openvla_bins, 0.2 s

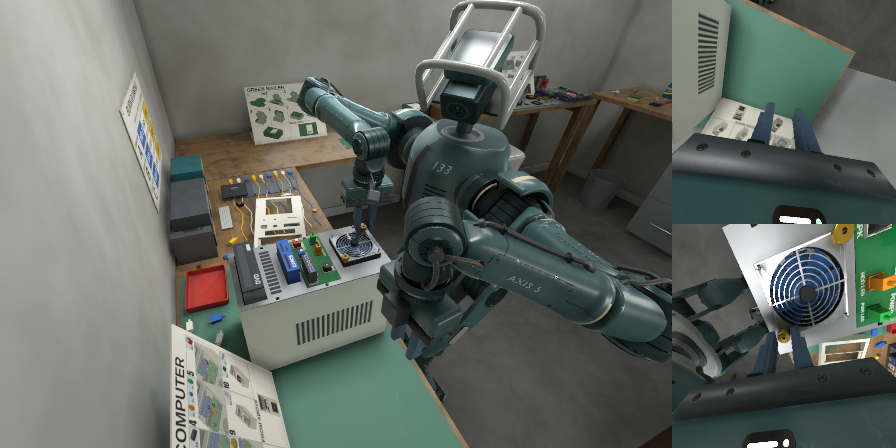R 67 2 802, -3 80 61, -96 14 -23, 20. L 104 174 490, -2 79 61, 49 54 -69, 27. Base. Camera 759, 2 -80 -60

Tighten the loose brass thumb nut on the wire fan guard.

128 128 128 126 178 167 19 128 128 128 128 128 128 62 128 128 128
